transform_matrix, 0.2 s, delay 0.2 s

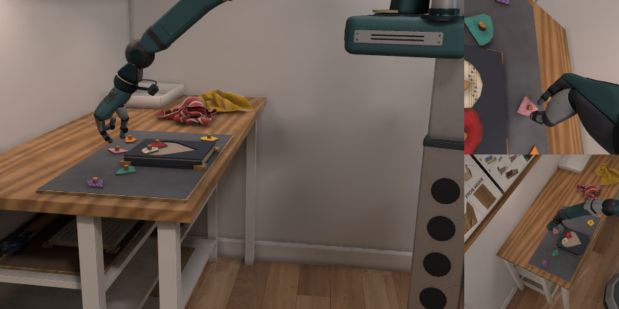R 738 226 855, 9 -38 -92, 61 75 -24, 9, tips 15 30 125, 15 64 126, 6 43 73. Camera -166 1413 1207, 41 -87 -26, -90 -43 1
matrix: -0.787 0.609 0.094 0.738 0.539 0.754 -0.375 0.226 -0.300 -0.244 -0.922 0.855; gripper: 0.009; thumb: 0.015 0.030 0.125; index: 0.015 0.064 0.126; middle: 0.006 0.043 0.073

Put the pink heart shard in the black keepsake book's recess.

matrix: -0.369 0.929 -0.004 0.741 0.928 0.368 -0.061 0.220 -0.055 -0.026 -0.998 0.855; thumb: 0.015 0.029 0.125; middle: 0.006 0.044 0.074
